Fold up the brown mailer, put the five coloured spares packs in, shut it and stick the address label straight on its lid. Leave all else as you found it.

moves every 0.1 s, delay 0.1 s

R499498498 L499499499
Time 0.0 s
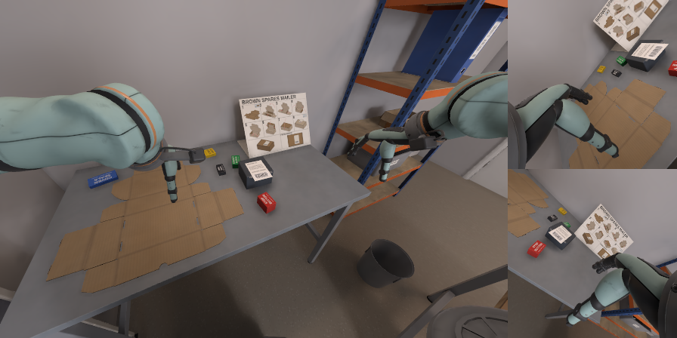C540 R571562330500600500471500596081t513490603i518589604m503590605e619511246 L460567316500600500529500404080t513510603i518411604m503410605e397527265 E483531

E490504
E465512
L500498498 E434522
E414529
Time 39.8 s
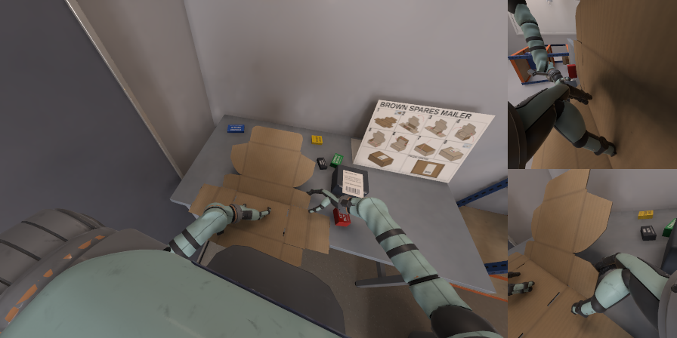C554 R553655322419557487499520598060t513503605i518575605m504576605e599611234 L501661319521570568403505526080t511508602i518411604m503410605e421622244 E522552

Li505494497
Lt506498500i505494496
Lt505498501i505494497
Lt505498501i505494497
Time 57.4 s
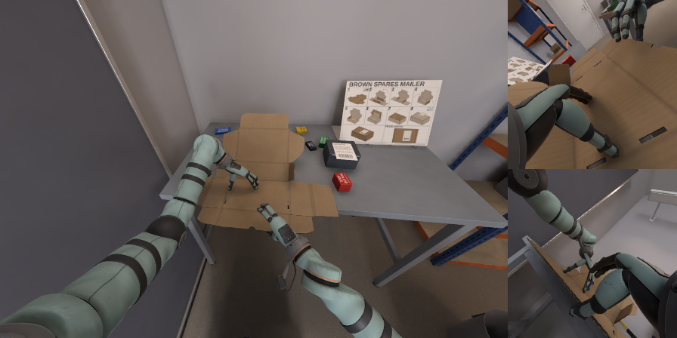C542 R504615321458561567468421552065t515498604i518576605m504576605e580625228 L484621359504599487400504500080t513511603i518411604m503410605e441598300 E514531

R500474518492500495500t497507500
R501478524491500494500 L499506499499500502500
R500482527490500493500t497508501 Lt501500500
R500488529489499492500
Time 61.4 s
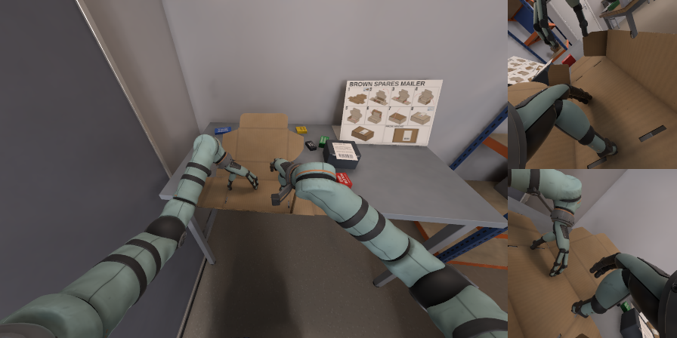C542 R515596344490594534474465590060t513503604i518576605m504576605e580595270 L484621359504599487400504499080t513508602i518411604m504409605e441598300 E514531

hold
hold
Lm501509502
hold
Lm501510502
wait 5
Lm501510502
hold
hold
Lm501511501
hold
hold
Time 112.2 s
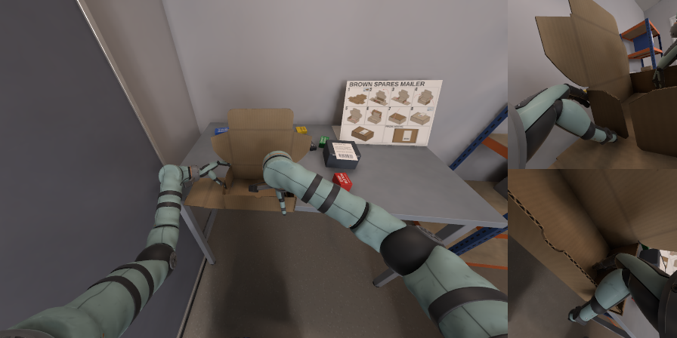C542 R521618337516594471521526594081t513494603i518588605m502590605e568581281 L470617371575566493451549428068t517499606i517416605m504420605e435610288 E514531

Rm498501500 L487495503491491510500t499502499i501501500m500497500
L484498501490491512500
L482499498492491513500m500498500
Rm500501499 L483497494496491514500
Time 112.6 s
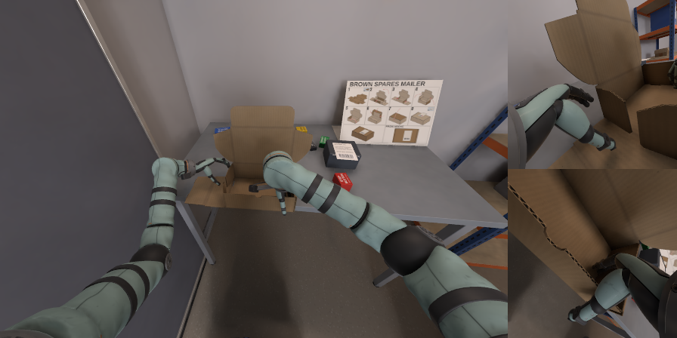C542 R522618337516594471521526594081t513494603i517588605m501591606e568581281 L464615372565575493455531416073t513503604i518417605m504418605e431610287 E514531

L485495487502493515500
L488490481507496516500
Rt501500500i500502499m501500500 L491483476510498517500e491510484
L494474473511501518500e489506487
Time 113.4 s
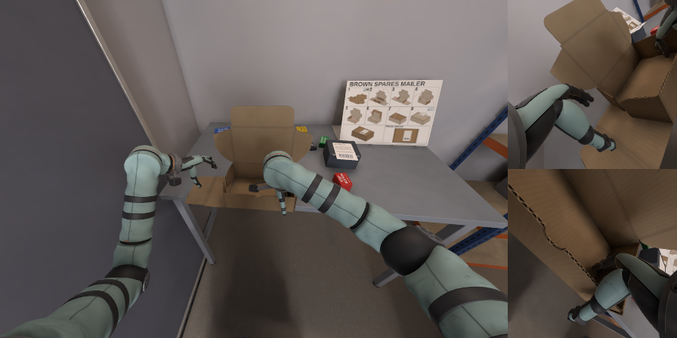C542 R522618337516594471522526594081t514494603i517587605m503590605e568581281 L454599355524596514448526419074t513504604i518417605m504417605e419613279 E514531

Ri501504498 L505474485503506507500
Rm500499501 L502491495501503502500
Ri500505498
hold
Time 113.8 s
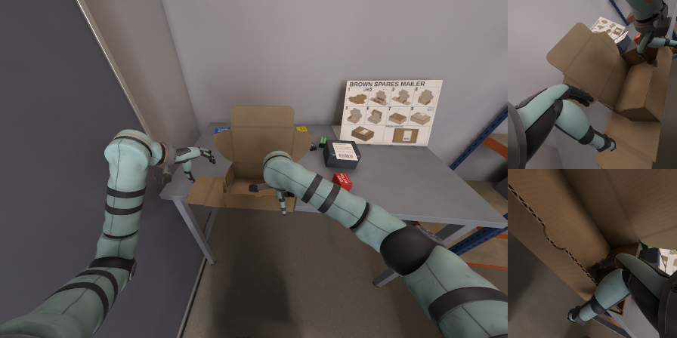C542 R522618337516594471522526594081t514494603i518587605m503590605e567581281 L456588348515597519438524425074t513504604i518417605m504417605e413607283 E514531

hold
Ri500502499
Ri500500501 L501498500
hold
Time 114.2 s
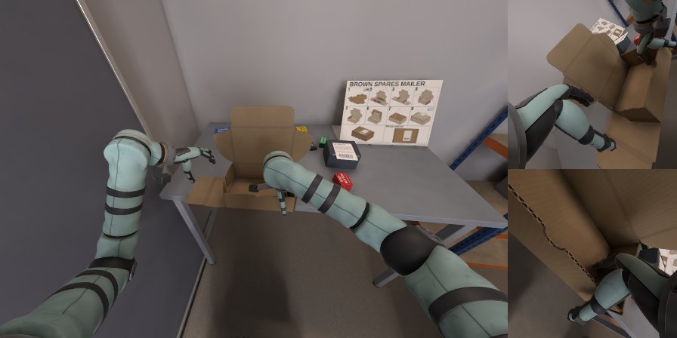C542 R522618337516594471522525594081t514494603i518589604m503590605e568581281 L456588348516597519438524426074t513504604i518417605m504417605e413607283 E514531

L501498500
hold
hold
L501499500
hold
hold
Ri500499500
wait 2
Rt499500500i500498501
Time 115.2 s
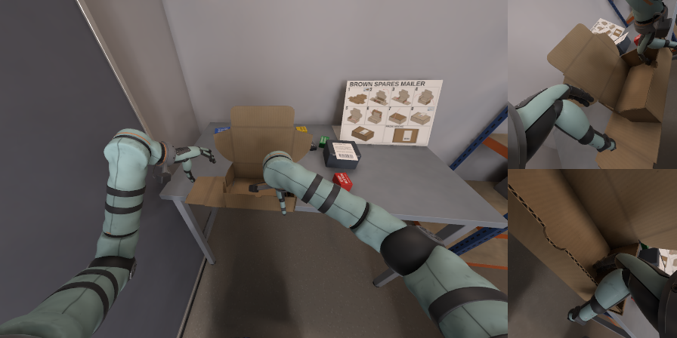C542 R522618337516594471522525594081t513494603i518589604m504590605e568581281 L456588349516597519438524426074t513504604i518417605m504417605e413607283 E514531

Rt499500500i500496501m500500499
Ri500495501
Ri500494502
Rt501500500i500493502
Ri500492503
Ri500493502m500500501
Ri500493501
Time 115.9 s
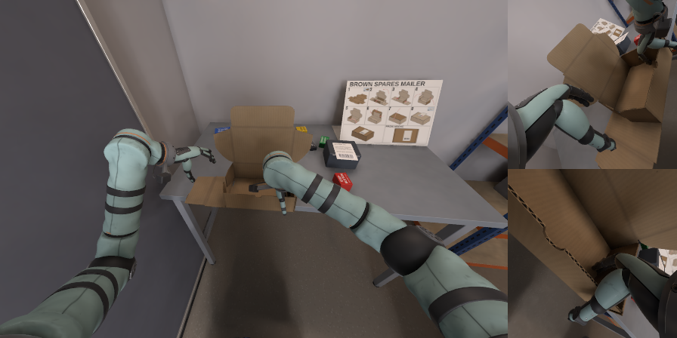C542 R522618337516594471522525594081t513494603i517585605m504589605e568581281 L456588349516597519438524426074t513504604i518417605m504417605e413607283 E514531

Rt501500500
hold
Ri500496501
Ri500495502
hold
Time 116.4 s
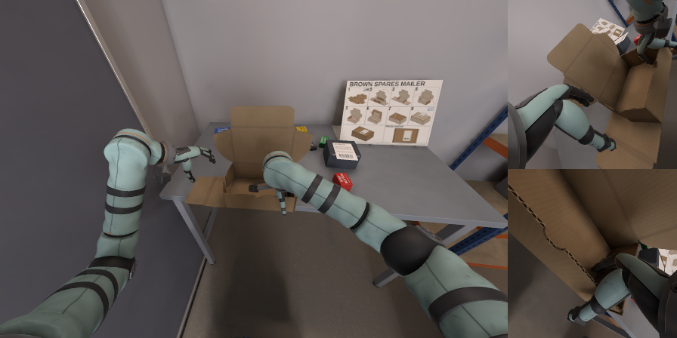C542 R522618337516594471522525594079t514494603i517581606m504590606e568581281 L456588349516597519438524426074t513504604i518417605m504417605e413607283 E514531

Ri501497500
Ri501499499
Ri501501499m499500499
hold
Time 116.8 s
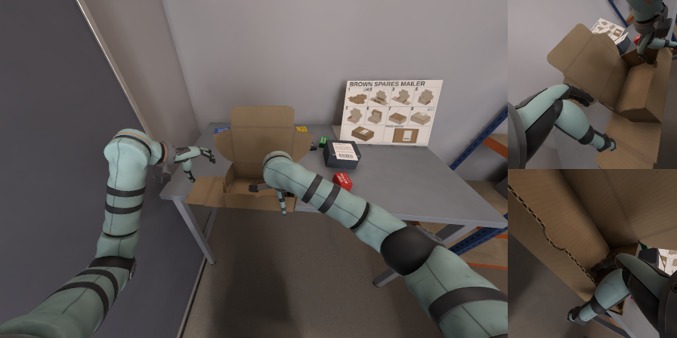C542 R522618337516594471522525594079t514494603i517580606m504589606e568581281 L456588349516597519438524426074t513504604i518417605m504417605e413607283 E514531

Ri501499501
Ri501498501
Ri501499500
Ri501501500
Rm499501501
hold
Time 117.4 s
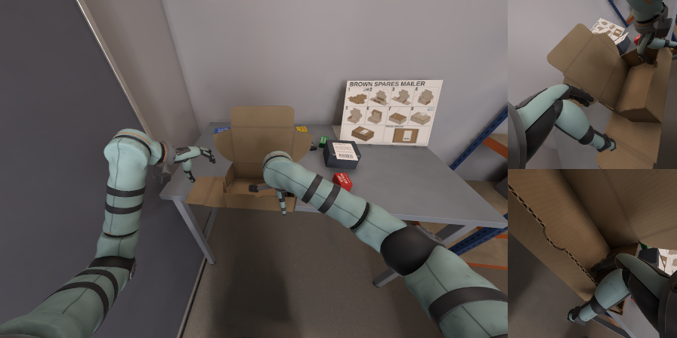C542 R522618337516594471522525594079t514494603i517581606m503589605e568581281 L456588349516597519438524426074t513504604i518417605m504417605e413607283 E514531

Ri502501499
Ri502502499
Ri502503499
Rt499500500i502500501
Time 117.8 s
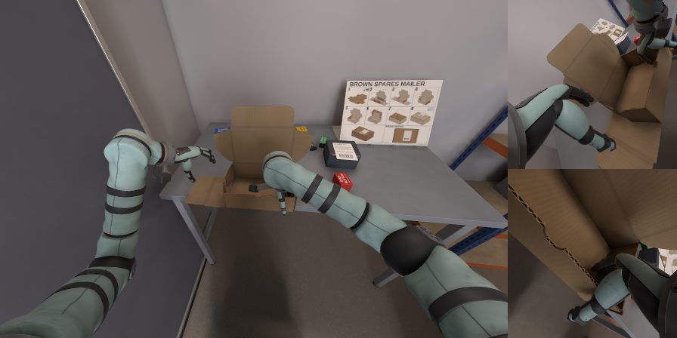C542 R522618337516594471522525594079t514494603i517581606m503590606e568581281 L456588349516597519438524426074t513504604i518417605m504417605e413607283 E514531

hold
Ri502502500
Ri502503499m500500499
Ri502505498
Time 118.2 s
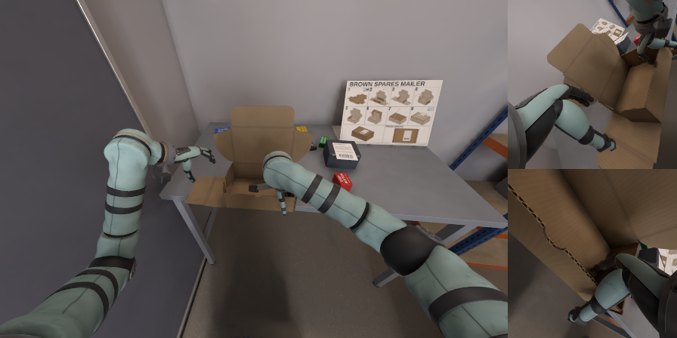C542 R522618337516594471522525594079t513494603i517580607m503590606e568581281 L456588349516597519438524426074t513504604i518417605m504417605e413607283 E514531

Rt501500500i502507498
Ri502509497
Ri502510496
Ri502511496m500499501
Ri502512496
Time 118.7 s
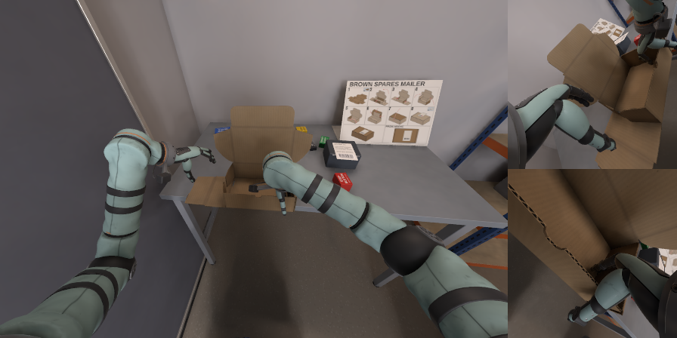C542 R522618337516594471522525594080t513493603i518582606m504590605e568581281 L456588349516597519438524426074t513504604i518417605m504417605e413607283 E514531

Ri501511496
Ri501509496
hold
Ri499499500
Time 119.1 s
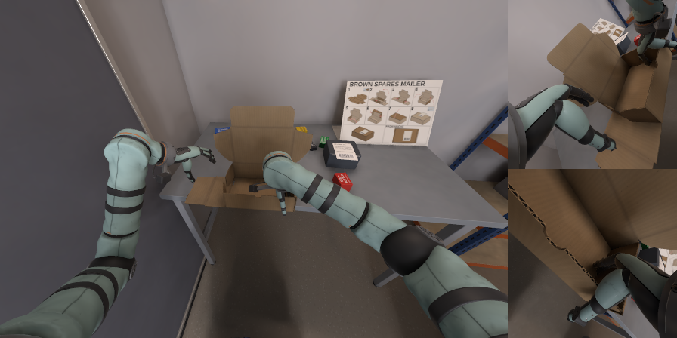C542 R522618337516594471522525594081t513493603i519593603m504590605e568581281 L456588349516597519438524426074t513504604i518417605m504417605e413607283 E514531

Ri499497501
Rm499500500
hold
hold
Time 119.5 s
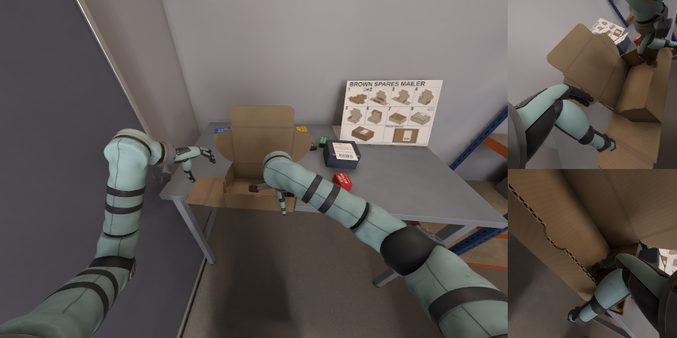C542 R522618337516594471522525594081t513493603i518588605m504590605e568581281 L456588349516597519438524426074t513504604i518417605m504417605e413607283 E514531

Rt501500500
Ri500503499
hold
Ri500503499
Ri500503499
hold
Rt501500500
hold
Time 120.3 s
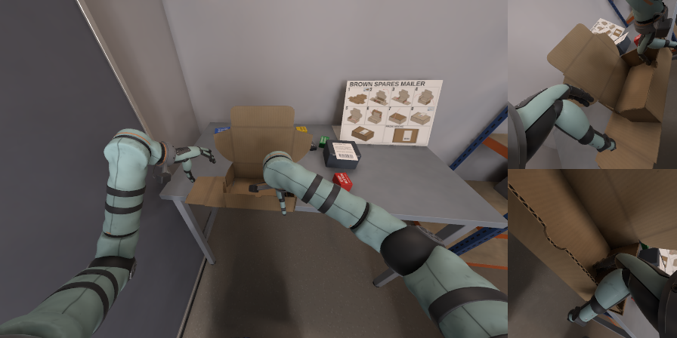C542 R522618337516594471522525594081t513493602i518590604m503590605e568581281 L456588349516597519438524426074t513504604i518417605m504417605e413607283 E514531

Ri500499500
hold
hold
hold
Ri500498501
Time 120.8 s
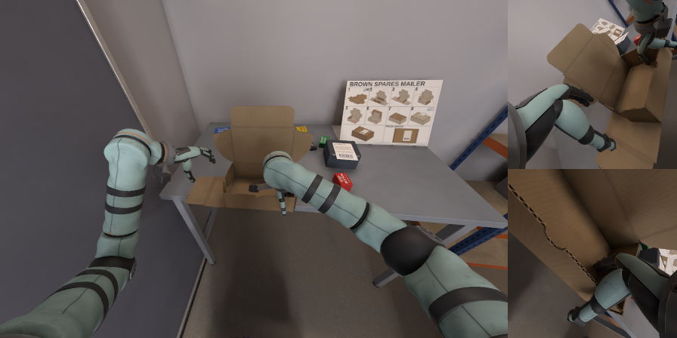C542 R522618337516594471522525594081t514493602i518591603m503590605e568581281 L456588349516597519438524426074t513504604i518417605m504417605e413607283 E514531

Rt501501500
hold
Ri500497501m500500499
hold
Rt501500500
Rm500500501
hold
Rt501500500i500497501
hold
L505499501500502500500t500495500i500504500m500504500
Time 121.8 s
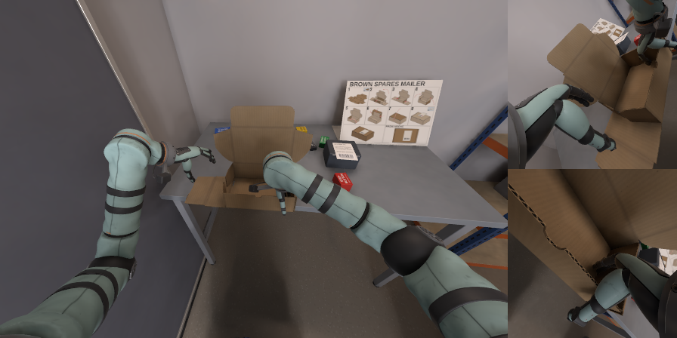C542 R522618337516594471522525594081t514494602i518589604m504590605e568581281 L456588349516597519438524426074t513504604i518417605m504417605e413607283 E514531

Rm500501500 L518500504501508499500t500493500i500505500m500505500
Ri501497500 L530501507502514499500i500505500m500505500
Ri501496501 L535501508502516499500t500494500i500505500m500505500e525500513
L535501508502516498500t500494500i500505500m500505500e527499513
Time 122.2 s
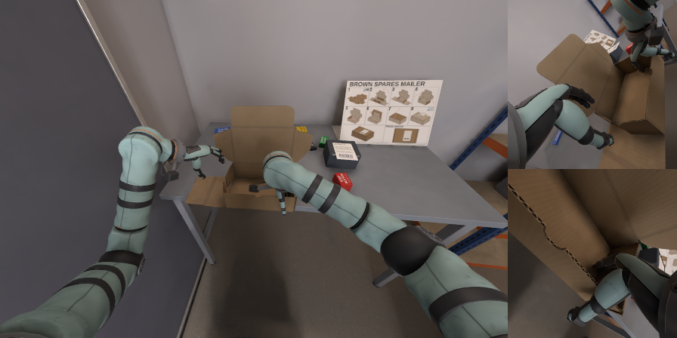C542 R522618337516594471522525594081t514494602i518589604m504590605e568581281 L465588351519597518428526436062t513497604i518422605m504422605e417606286 E514531

Ri500494502 L535501508502517498500t500494500i500505500m500505500e525497512
L534501508502517498500t500494500i500505500m500505500e524495512
Ri500493502m499500500 L534502508502516498500t500495500i500505500m500505500e525494512
Ri500493501 L534502508502516498500t500495500i500505500m500505500e525493512
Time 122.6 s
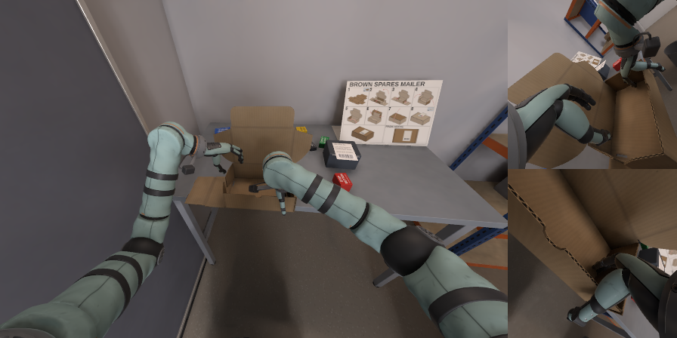C542 R522618337516594471522525594081t514494602i518587605m504590605e568581281 L480590355526595514415530457049t513491604i518429605m504428605e428605292 E514531

Ri500492501 L535501508502516498500i500505500m500505500e525491513
Ri500493501 L534501508502516498500t500496500i500505500m500505500e525489513
Ri500492502 L534501507502516498500i500505500m500505500e526487512
Ri500492502 L534501507502515498500t500496500i500505500m500505500
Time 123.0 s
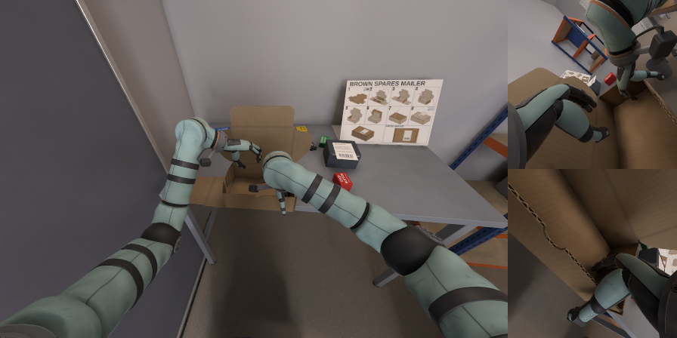C542 R521618337516594471522525594080t514493602i517582605m503590605e567581281 L495591358532594509408533481039t513486604i518435605m504434605e438600297 E514531

Ri501492502m499500499 L532502506502513498500i500505500m500505500
Ri501494501 L530503505502510499500t500497500i500505500m500505500
Rt499500500i501496501 L529504503502507499500t500496500i500505500m500505500
Ri501497500m499501500 L526505501501505500500i500505500m500505500
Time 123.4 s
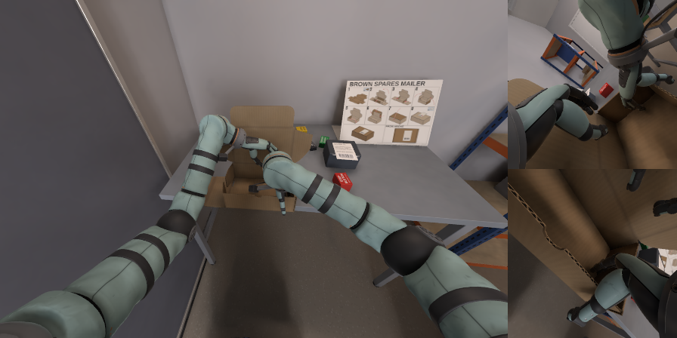C542 R521618337516594472522525594078t515493602i517579607m503589605e567581281 L509592361535593505407536499029t513483604i518441605m504440605e449594302 E514531

L524505500t500496500i500505500m500505500
Ri501498500 L523505499501501500500t500496500i500505500m500505500
Ri501499500 L523506499t500496500i500505500m500505500
Rt501501500 L522507498t500496500i500505500m500505500e507496501
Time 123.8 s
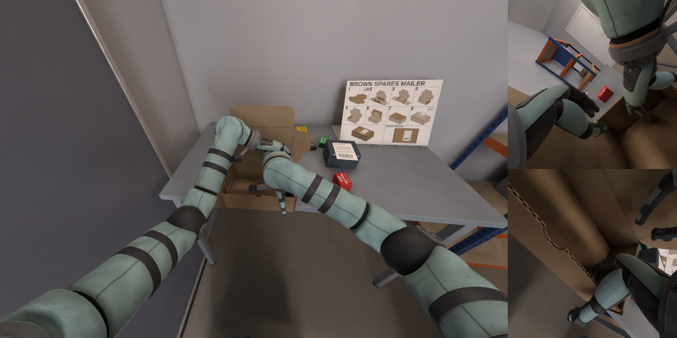C542 R521618337516594472522525594079t514493602i517579606m503590605e567581281 L520595361536593504407535504019t513478604i518447605m504446605e456592302 E514531

L521506498t500496500i500505500m500505500e502495503
L518505499t499496500i500505500m500505500e502495503
L510503499t499496500i500506500m500506500
Lt500496500i500506500m500506500
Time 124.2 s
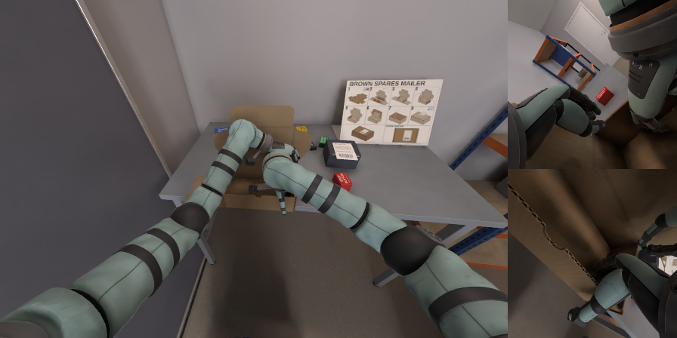C542 R521618337516594471522525594078t514494602i517579606m503590605e567581281 L528598361535593504406535504008t513474604i518452606m504452606e458590303 E514531

Ri501498501 Lt500495500i500505500m500505500
Lt500495500
Rm500500501 Lt500495500
Lt500495500
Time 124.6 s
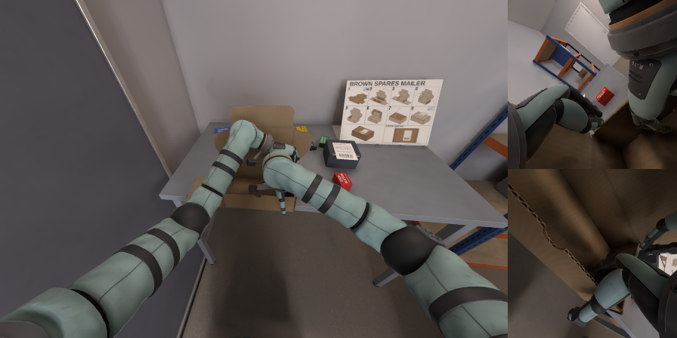C542 R521618337516594471522525594078t514494602i517579607m503590605e567581281 L529598361536593504407536503000t513469605i518458605m504458606e458590303 E514531

Ri501499500 Lt500495500
Ri501500500 Lt501494498i499504499m500502499
Lt501497499i500502499m500501499
hold
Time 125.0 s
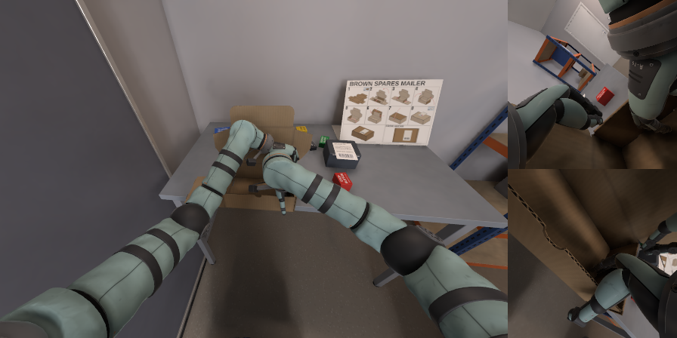C542 R521618337516594472522525594078t514494602i517579607m504590606e567581281 L529598361536593504407536503000t512466605i518458605m504459605e458590303 E514531

Ri502501499m499500499 Lt501496498i500503499m500501499
Ri502502499
Ri502501500
Ri501500501 Lt500496499
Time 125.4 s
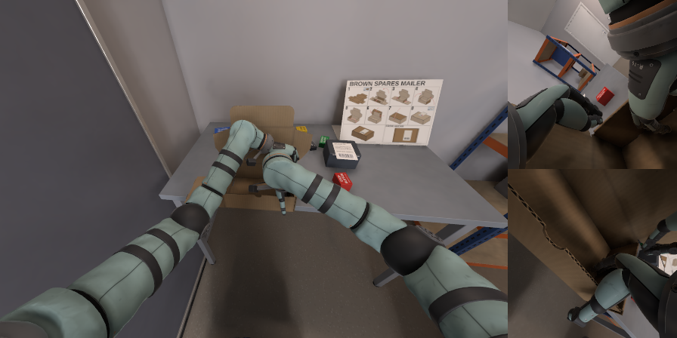C542 R521618337516594471522525594078t514494602i518579606m504590605e567581281 L529598361536593504407536503000t513466604i518458606m504459605e458590303 E514531

Ri501499501
Ri501501500 L500500500
Ri501502499
Ri502503499
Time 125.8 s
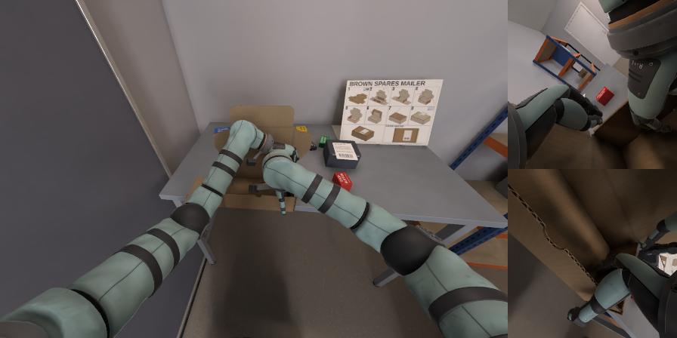C542 R521618337516594471522525594078t514494602i517579607m504590605e567581281 L528598361536593504407536503000t512466604i518458605m504459605e458590303 E514531

hold
Ri502504499
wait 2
Ri501503500m499500501
hold
Ri501502500
hold
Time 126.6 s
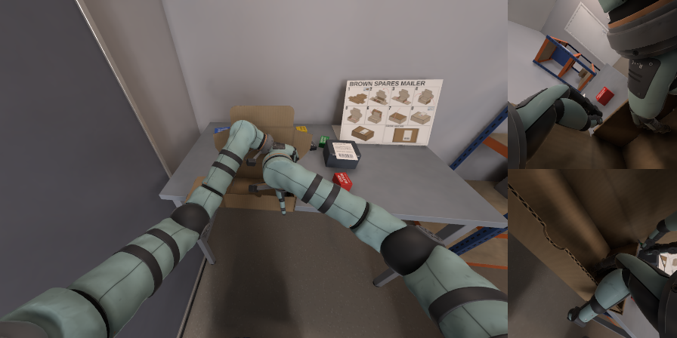C542 R521618337516594471522525594078t514494602i517579606m503590606e567581281 L528598361536593504407536503000t512466604i518458605m504459605e458590303 E514531

hold
Ri502503499
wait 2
Rm500500499
hold
Ri501502500
Rm499500500
Ri501501500
